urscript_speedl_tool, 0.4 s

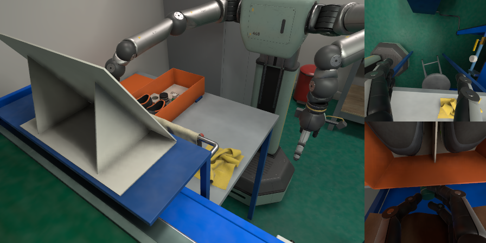R -347 606 784, -30 88 -37, 80 2 -60, 24, tips 0 -15 143, 23 11 145, 0 27 148, -23 11 144. L 398 616 642, -1 100 1, -59 0 -81, 126, tips 0 76 145, 23 -74 147, 0 -74 147, -23 -74 147. Base. Camera 711, -3 61 79, 100 5 0

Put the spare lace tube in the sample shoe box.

speedl(in_tool([0.001, -0.001, -0.026, 0.00, 0.00, 0.00]), a=5) # right
rq_move(236) # right
set_thumb([0.000, 0.000, 0.000]) # right
set_index([0.000, 0.000, 0.000]) # right
set_middle([0.000, 0.000, 0.000]) # right
set_ring([0.000, 0.000, 0.000]) # right
speedl(in_tool([0.000, 0.000, 0.000, 0.00, 0.00, 0.00]), a=5) # left
rq_move(0) # left
set_thumb([0.000, 0.000, 0.000]) # left
set_index([0.000, 0.000, 0.000]) # left
set_middle([0.000, 0.000, 0.000]) # left
set_ring([0.000, 0.000, 0.000]) # left
set_base([0.000, 0.000, 0.000])
